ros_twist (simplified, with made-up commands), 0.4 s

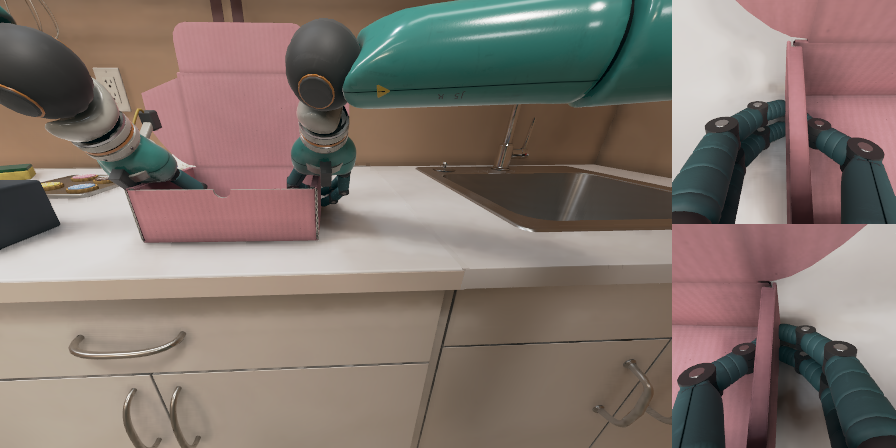R 630 -2 941, 68 2 -73, 5 -100 2, 3, tips 0 -20 143, 12 1 146, -12 -1 146. L 627 245 933, 68 -3 -73, -7 -100 -2, 3, tips 0 16 144, 12 -4 146, -12 -3 146. Base. Head -3 24. Camera 201 -4 1071, 91 -4 -40, -5 -100 0

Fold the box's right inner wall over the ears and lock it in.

right_twist: {linear: {x: 0.043, y: 0.044, z: -0.003}, angular: {x: 0.00, y: 0.00, z: 0.03}}
right_gripper: {position: 0.000}
right_thumb: {thumb_x: 0.000, thumb_y: -0.030, thumb_z: 0.019}
right_index: {index_x: 0.000, index_y: 0.027, index_z: 0.022}
right_middle: {middle_x: 0.000, middle_y: 0.029, middle_z: 0.020}
left_twist: {linear: {x: 0.046, y: 0.043, z: 0.000}, angular: {x: 0.00, y: 0.00, z: -0.01}}
left_gripper: {position: 0.000}
left_thumb: {thumb_x: 0.000, thumb_y: 0.031, thumb_z: 0.020}
left_index: {index_x: 0.000, index_y: -0.027, index_z: 0.018}
left_middle: {middle_x: 0.000, middle_y: -0.029, middle_z: 0.022}
cmd_vel: {linear: {x: 0.000, y: 0.000}, angular: {z: 0.000}}
head: {pan: 0.00, tilt: 0.00}
